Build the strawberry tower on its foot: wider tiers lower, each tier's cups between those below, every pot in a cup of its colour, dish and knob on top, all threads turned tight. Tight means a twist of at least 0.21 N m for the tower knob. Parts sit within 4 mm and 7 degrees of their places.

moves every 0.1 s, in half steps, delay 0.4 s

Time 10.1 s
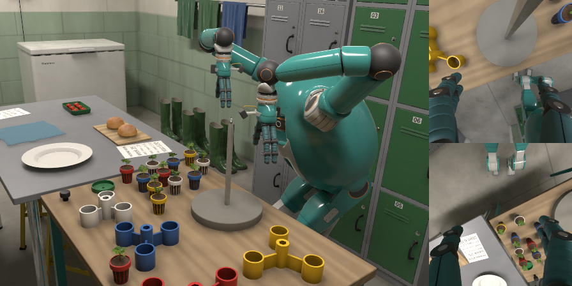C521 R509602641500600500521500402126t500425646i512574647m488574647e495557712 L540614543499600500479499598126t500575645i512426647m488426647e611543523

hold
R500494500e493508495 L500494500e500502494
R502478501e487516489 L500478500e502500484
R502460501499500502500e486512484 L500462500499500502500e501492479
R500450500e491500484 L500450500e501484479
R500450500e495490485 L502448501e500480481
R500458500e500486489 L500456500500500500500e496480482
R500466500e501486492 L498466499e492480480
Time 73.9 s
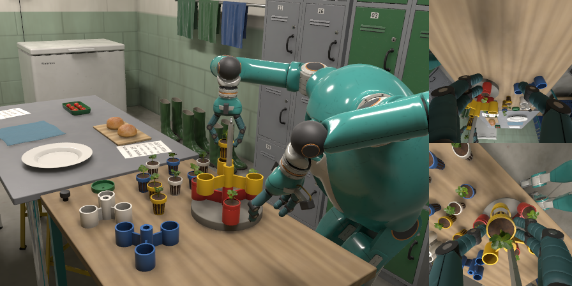C521 R513618564500600499599500486044t500469645i512529646m488530647e512571637 L534619457476590537415500447061t500540646i512461647m488461647e618544426

R500516500
R500506500
hold
hold
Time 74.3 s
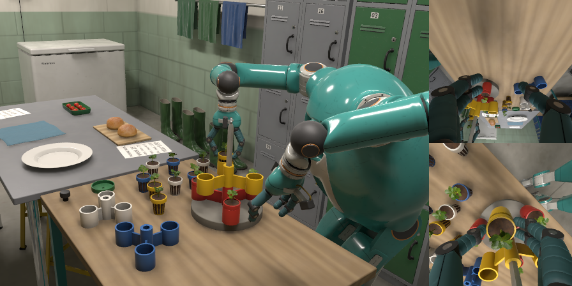C521 R513628565500600499599500486044t500469645i512529646m488530647e512577639 L534619457476590537415500447061t500540646i512461647m488461647e618544426

Rt500507499i500495499m500494499
Rt500502500i500498500m500498500
Rt500499500i500501500m500501500
R500496500t500498500i500502500m500502500
R500482500t500497500i500504500m500504500
R498464499498502499500t500496500i500504500m500504500
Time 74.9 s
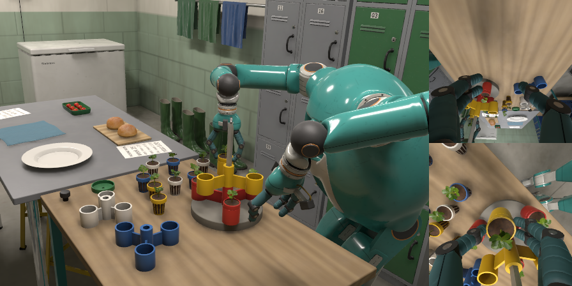C521 R513630565500600499599500486044t500469646i512529646m488530647e513578639 L534619457476590537415500447061t500540646i512461647m488461647e618544426

R494444500496504501500t500493500i500507500m500507500
R485432501496508501500i500506500e503456510
R458432500494512500500e502460505
R434444493491512501500
R418476485491512501500
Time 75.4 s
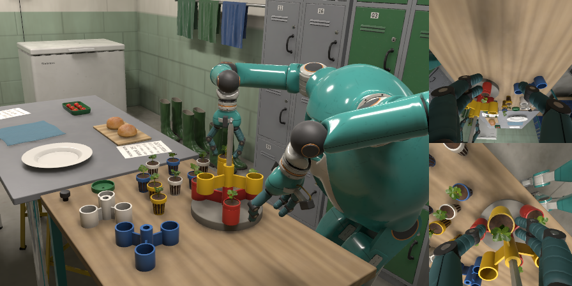C521 R513626564500600499599499485051t500465646i512533647m488534647e513576639 L534619457476590537415500447061t500540646i512461647m488461647e618544426

R410506478492514504500
R413532471492514504500
R419546464492514504500
R425556460492512504500
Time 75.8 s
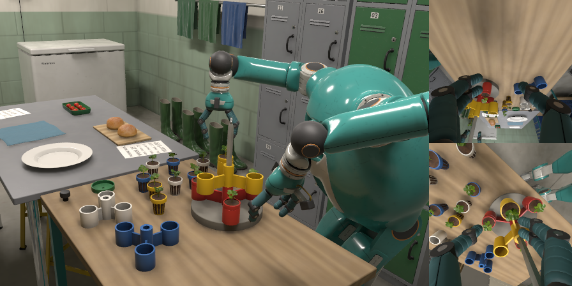C521 R504612564500600494598499478062t500460646i512538647m488539647e513569640 L534619457476590537415500447061t500540646i512461647m488461647e618544426

R430558458492512505500
R436562453492514505500e495528456
R439564452492514505500
R444558454492512505500
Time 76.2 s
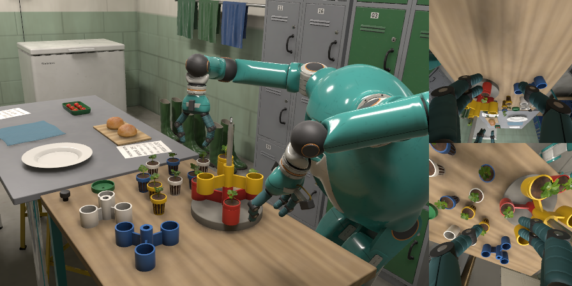C521 R485617557497599488595499468062t500460646i512539647m488539647e511573633 L534619457476590537415500447061t500540646i512461647m488461647e618544426

R454554458492510504500
R464540466494508504500
R473526475497506503500
R486512486
